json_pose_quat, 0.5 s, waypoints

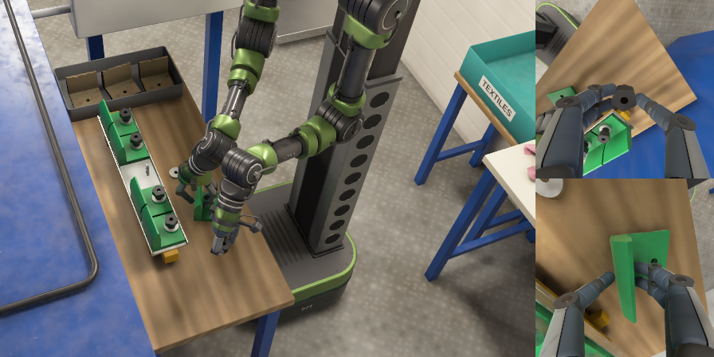R 433 145 887, -11 4 -99, -91 40 12, 26, tips 0 -22 145, 12 20 147, -12 20 147. L 461 379 1018, 0 0 -100, 74 67 0, 25, tips 0 22 145, 12 -19 146, -12 -20 145. Base. Camera 872 1172 2438, -33 -52 -79, -91 41 11
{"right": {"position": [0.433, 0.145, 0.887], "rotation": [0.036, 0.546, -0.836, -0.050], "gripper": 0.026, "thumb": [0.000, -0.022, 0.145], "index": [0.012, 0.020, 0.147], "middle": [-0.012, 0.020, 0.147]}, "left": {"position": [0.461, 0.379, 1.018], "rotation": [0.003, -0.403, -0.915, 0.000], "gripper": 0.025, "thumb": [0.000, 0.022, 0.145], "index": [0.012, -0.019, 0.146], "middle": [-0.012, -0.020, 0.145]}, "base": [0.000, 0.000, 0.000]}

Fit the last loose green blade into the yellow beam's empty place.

{"right": {"gripper": 0.002, "thumb": [0.000, -0.002, 0.138], "index": [0.012, 0.003, 0.141], "middle": [-0.012, 0.003, 0.141]}, "left": {"gripper": 0.010, "thumb": [0.000, 0.000, 0.137], "index": [0.012, 0.000, 0.138], "middle": [-0.012, -0.004, 0.139]}}
